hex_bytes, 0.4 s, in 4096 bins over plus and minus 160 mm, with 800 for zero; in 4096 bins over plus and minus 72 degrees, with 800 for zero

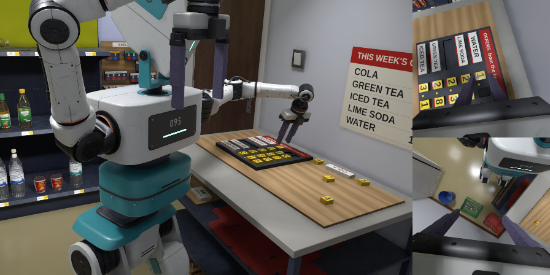R -6 160 750, 0 100 0, 59 0 81, 128. L 377 512 1570, -17 92 35, 90 1 43, 40. Base. Camera 584, 2 31 95, 100 -5 0

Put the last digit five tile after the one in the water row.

80080080080080080000043B9345DE771768A89B0B800800800
